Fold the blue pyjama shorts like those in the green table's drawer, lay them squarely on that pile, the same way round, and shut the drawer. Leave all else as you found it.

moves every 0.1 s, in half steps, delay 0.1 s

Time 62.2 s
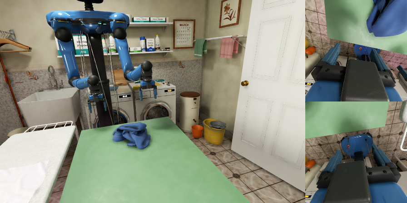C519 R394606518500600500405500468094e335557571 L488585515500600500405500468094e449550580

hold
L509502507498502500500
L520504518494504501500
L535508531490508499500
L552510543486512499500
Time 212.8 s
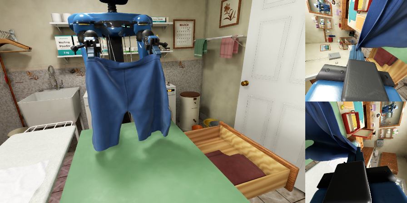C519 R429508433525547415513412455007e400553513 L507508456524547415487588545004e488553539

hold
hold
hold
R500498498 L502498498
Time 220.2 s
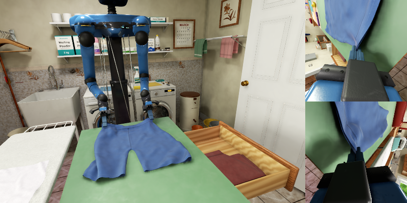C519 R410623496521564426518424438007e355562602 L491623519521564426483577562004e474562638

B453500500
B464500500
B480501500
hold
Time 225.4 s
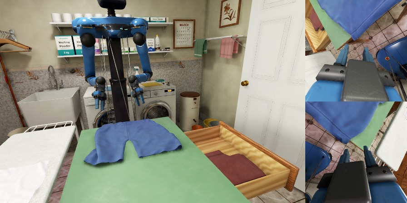C519 R395602521502583444455451425050e350561619 L470607554529583453422549539049e484561653

R504474476513526487503 L476490502506476518503
R503474470513524487500 L474490503506476516500
R505476467513524489503 L474490501506476518503
R509478465513524489500 L474492501506476518500
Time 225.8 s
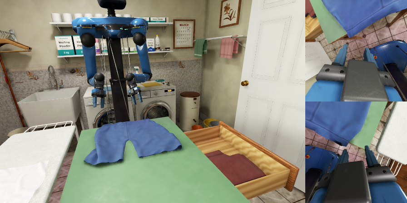C519 R396596515501588452437463431056e358565609 L464605554526589462410537524055e483563647

R510478461513524489503 L472494501508474515503
R510478459513524489500 L470494501508476515500
R512478455513524489503 L468494499506476518504
R511480453511524487500 L468494499506476518500
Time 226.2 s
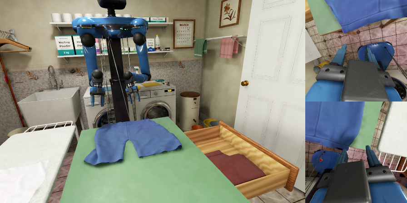C519 R398591506501592461423476442062e367567594 L458603554521593471403524508062e480565641

R513480450511524487504 L468494499506476518503
R515480448513524489500 L468494499506474518500
R517482446513524489503 L466496497506474516503
R519484444513524489500 L463498496506476516500
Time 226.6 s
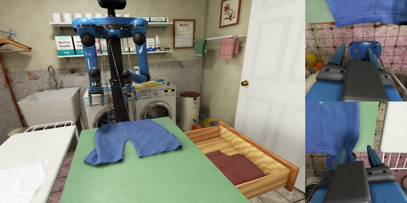C519 R401588496503595468412487454066e372566582 L451602554514596477401513492065e478566636

R519486444511522489500 L465498495506478518500
R516490454509518489500 L472498497505482514500
R511492469505514493500 L480500500503486510500
R507494485502508496500 L488500501501492506500
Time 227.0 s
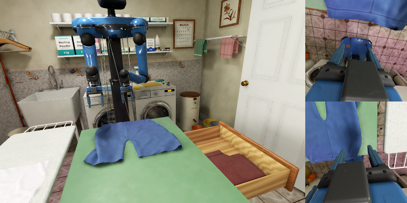C519 R405585484506597476405499470069e377562565 L443602553506598483404502474068e475567631

L496498500
R500498500500500500500
hold
hold
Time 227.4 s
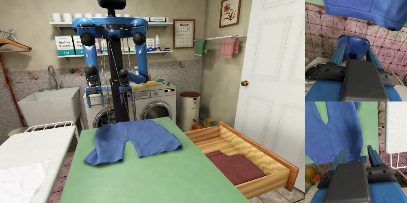C519 R405584482507597477404500472069e378562564 L442602553505598483404500472068e475567631

hold
hold
B501499500
B506498500
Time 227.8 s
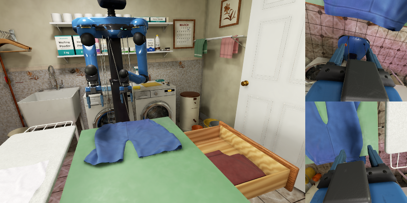C519 R405584482507597477404500472069e377562564 L442602553505598483404500472068e475567631

B512497501
B519495502
B525493502
B530492502
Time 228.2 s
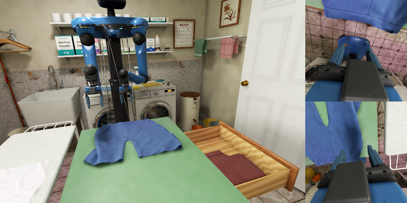C519 R406584478507597476404500472069e378562559 L443601549505598483404500471068e475567626

B532492503
B534491503
B535490503
B535490503
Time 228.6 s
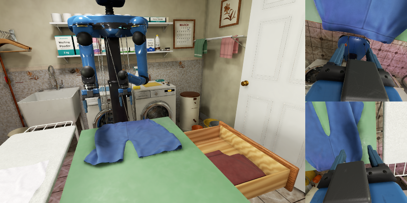C519 R408584462507597477404500471069e379562544 L444602533505599483404500471068e476567612

B534491502
B532492502
B528493502
B522494502
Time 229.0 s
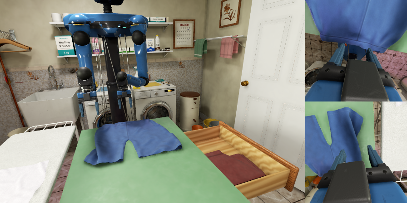C519 R409584447507597477405500470069e380562528 L445602518505599484405500470068e476567596

B516495502
B510497501
hold
hold
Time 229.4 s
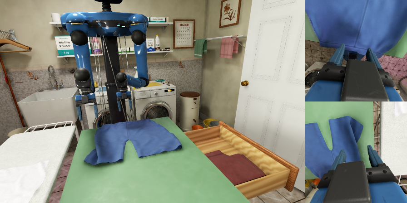C519 R410584438507597477405500470069e381562519 L446602510505599484405500469068e477567589

R500498504
hold
hold
hold
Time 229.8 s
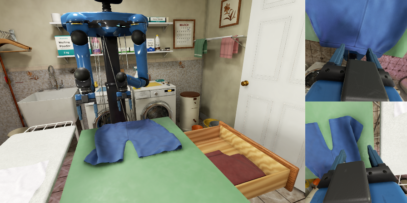C519 R410584439507597477405500470069e381562520 L446602511505598483405500469068e477567589

hold
hold
hold
R500500502 L500500502
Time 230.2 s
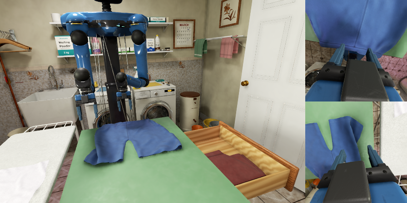C519 R410584439507597477405500470069e381562520 L446602510505598484405500469068e477567589

R500510500e500510500 L500510500e500510500
R500526500e500526500 L500526500e500526500
R500540500e500538500 L500540500e500538500
R500548500e498542502 L500548500e500542502
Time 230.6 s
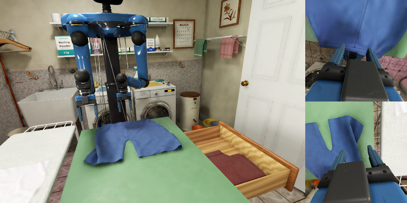C519 R410588439507597477405500470069e381567520 L446606510505598483405500469068e477572589

R500550500e498542504 L500550500e500540502
R500542500e500540500 L500542500e500540500
R500536500e500540498 L500536500e500540500
R500528500e502538496 L500528500e498540498
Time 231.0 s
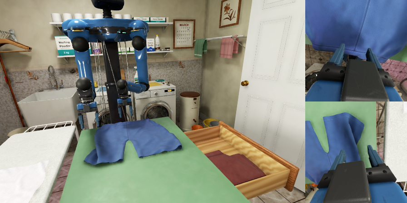C519 R410598439507597477405500470069e380574520 L446615510505599484405500469068e477578589

R500514500e502526496 L500514500e498528496
hold
hold
hold
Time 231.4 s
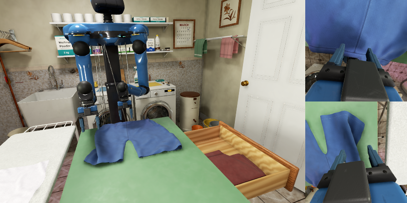C519 R410602439507597477405500470069e381580519 L446619510505598484405500469068e476584589

hold
R497504492502506500500
R492510483506512499500
R490518475508518501500
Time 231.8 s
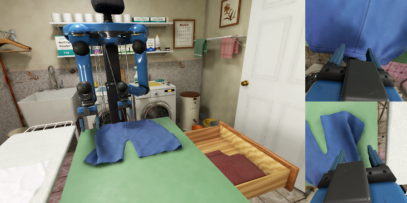C519 R410602438507597478404500473069e381579518 L446619510505598483405500469068e477584589

R489524469510522501500
R489526469512524501500
R489530471512524501497
R492534475512524501500
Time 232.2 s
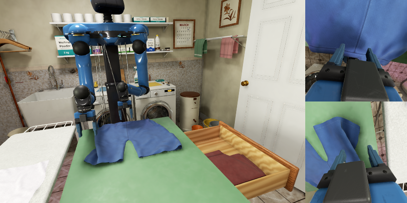C519 R408607432503599485401501487069e382577512 L446619510505598483405500469068e477584589

R494536477510524501500
R496538478510524501500
R498538480512524499500
R500540482510522499500
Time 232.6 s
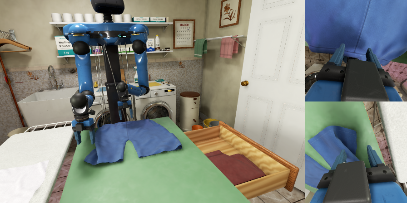C519 R406616426500600495400501508066e383572503 L446619510505598483405500469068e477584589

R503544486508520501500
R505548487
R505548487500504500500
R503544492
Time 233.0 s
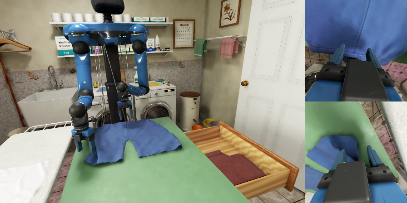C519 R407627422500600500402500520066e385569499 L446619510505598483405500469068e477584589

R503532494
R502516498
R500504500
hold
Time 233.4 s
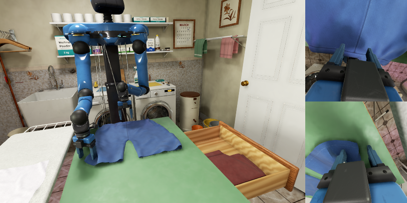C519 R407633421500600500402500521066e385569498 L446619510505598483405500469068e477584589

hold
hold
R500502500
R500504500
hold
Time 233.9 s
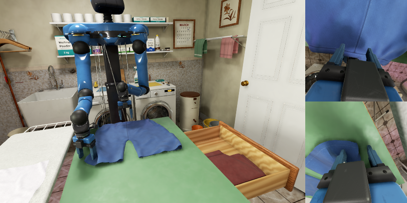C519 R407633421500600500402500521066e385569498 L446619510505598483405500469068e477584589

R500502500
hold
R500504500500500500490
hold
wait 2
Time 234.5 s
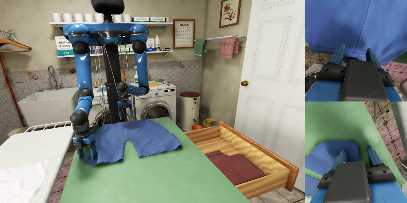C519 R407633421500600500402500521059e385569498 L446619510505598483405500469068e477584589

R500504500500500500492
hold
R498504502502500502492
hold
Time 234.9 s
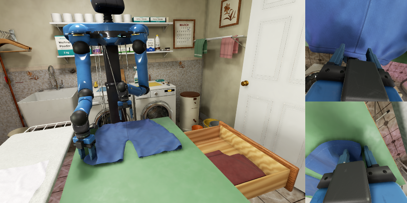C519 R408633421501600499402501520041e385569498 L446619510505598483405500469068e477584589

R498504500500500502490
R498504500500500500490
hold
hold
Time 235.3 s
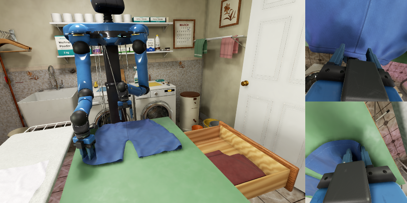C519 R408633421501600500402501520030e385569498 L446619510505598483405500469068e477584589

R498506502500500502490
R498506502500500502490
R498506502500500502493
hold
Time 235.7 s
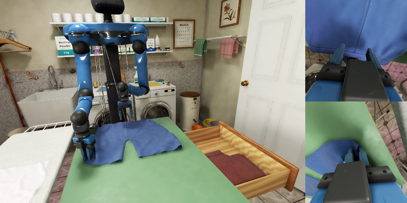C519 R407633421500600499402500520021e385569498 L446619510505598483405500469068e477584589

R498506502502500500500
R498506502502500500504
hold
hold
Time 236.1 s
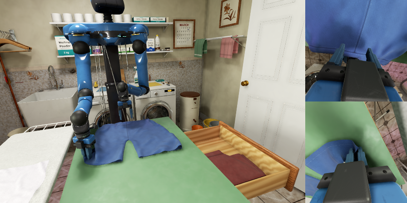C519 R407633421500600500402500520015e385569498 L446619510505598483405500469068e477584589

R498506500500500502493
hold
hold
hold
hold
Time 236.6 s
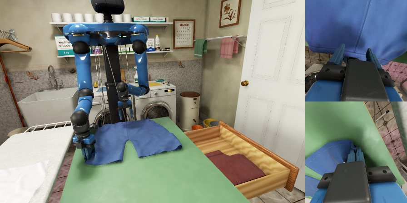C519 R407633421500600500402500520007e385568498 L446619510505598483405500469068e477584589

R500504502
hold
R500506500
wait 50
R492498499500496500500 L491502495502502500500
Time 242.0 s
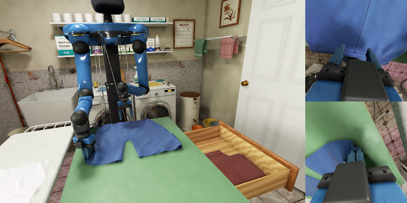C519 R407633421500600500402500520007e385568498 L446619511505598483405500469068e477584589

R483490496502492500500 L481504488506504501500
R473482491502490498495 L472506483508504503500
R466478485500486498500 L466506479510506503500
R462486484500484500500 L462506480510506503500
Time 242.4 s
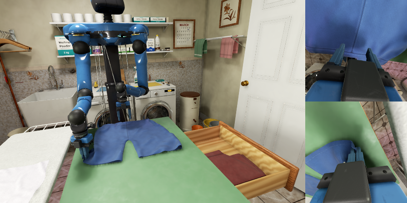C519 R403631420501600500401501514005e383568497 L441620508503599488404500472068e473585582

R460492484500484502500 L462506480508506501500
R458496482500484500500 L464506481506506501500
R460496482500484500500 L466504483506506503500
R466498485500488500500 L472502485506504501500
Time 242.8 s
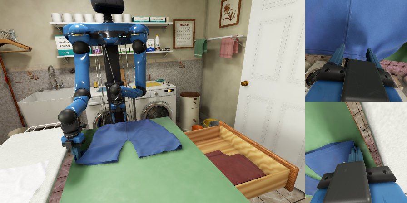C519 R394629416501600501400501501003e379567494 L433622503502600494403500477068e468584573

R475500488498492500500 L481500490504502502500
R485498493 L489500495
hold
hold
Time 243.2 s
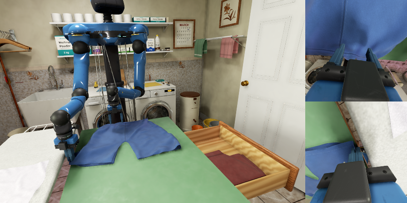C519 R389629414501600500400501496003e378566493 L429622501501600497402500478068e467584570

hold
hold
hold
R500502498500498500500
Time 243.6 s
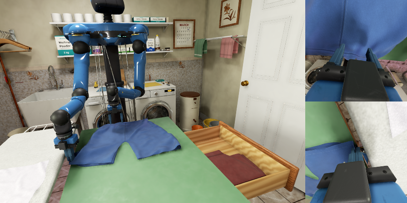C519 R390629414500600500400500496003e378566493 L429622501500600497402500478068e467584570

L500500500
hold
hold
R502500498 L500500500
R504500498 B499498500
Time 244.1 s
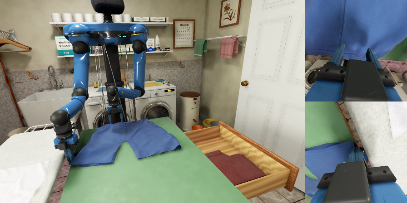C519 R390629413500600500400500495003e378566492 L429622501500600497402500478068e467584570

R508498499 B498496500
R510498499 B498495500
R514500499 B497493500
R520500498 B496491500
